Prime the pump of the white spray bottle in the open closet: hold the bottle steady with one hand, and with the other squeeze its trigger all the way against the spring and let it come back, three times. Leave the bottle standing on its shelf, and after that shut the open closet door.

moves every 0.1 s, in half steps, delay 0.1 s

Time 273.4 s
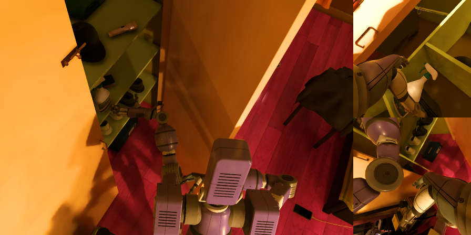C560 R543892367420517442460557572096t515488623i521606624m504606625r487607622e664862362 L460850469435508575575523562096t515527614i521379614m504378616r487378612e526876380

R500544500e499562484 L500544500e512542503
R500542500e497562486 L500544500e510542504
R500544500e497562486 L500544500e510542504
R500542500e497560486 L500540500e510542504
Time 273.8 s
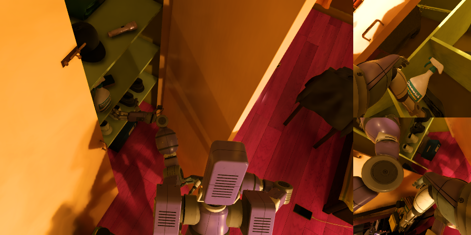C560 R543902367420517442460557572096t515488623i521606624m504606625r487607622e664875358 L460860469435508575575523562096t515527614i521379614m504378616r487378612e528885380

R500542500e497560486 L500540500e512542505
R500542502e495562486 L500542500e514542505
R500542502e495562484 L500542500e514542505
R500538500502500500500e495564484 L500536500e516542507
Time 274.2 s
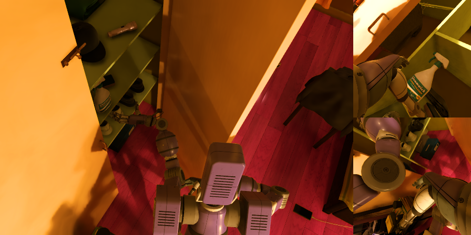C560 R543910367420517442460557572096t515488623i521606624m504606625r487607622e663887355 L460868469435508575575523562096t515527614i521379614m504378616r487378612e531893381

R500526500e495560486 L500522500e518536509
Re493540486 Le514518507
L500500498
hold
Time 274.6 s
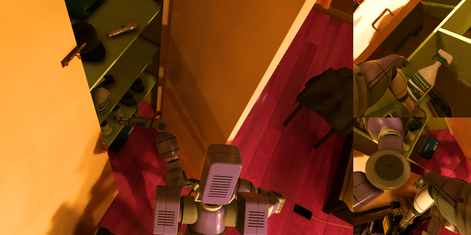C560 R543916367420518442460557572096t515488623i521606624m504606625r487607622e662899352 L460873469435508575575523562096t515527614i521379614m504378616r487378612e534900383

hold
hold
L478496511506496496500
L457492522511492487500e454480534
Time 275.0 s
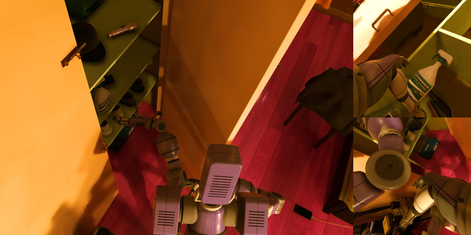C560 R543916367420517442460557572096t515488623i521606624m504606625r487607622e662899352 L460873469435508575575523562096t515527614i521379614m504378616r487378612e534900382

L431486533517490481500e422468548
L418486538519490477500e408456552
L416488540515490481500e418444550
L428496535507494488500
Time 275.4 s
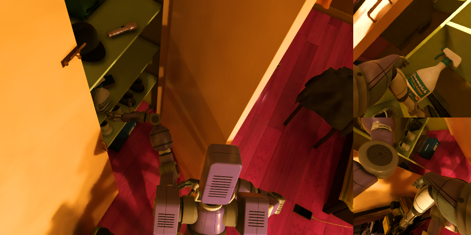C560 R543916367420518442460557572096t515488623i521606624m504606625r487607622e662899352 L445870476430507571572505570096t515527614i521379614m504378616r487378612e517891394

L441500531504498494500
L451502526
L457504524
L459504524
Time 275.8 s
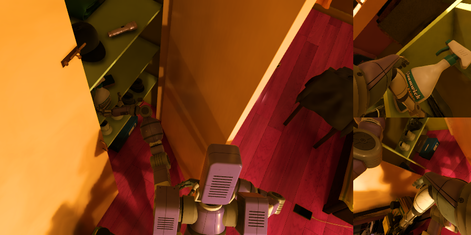C560 R543916367420517442460557572096t515488623i521606624m504606625r487607622e662899352 L435870481429508570570500571096t515527614i521379614m504378616r487378612e510884398

L465504520
L469502517
L482502511
hold
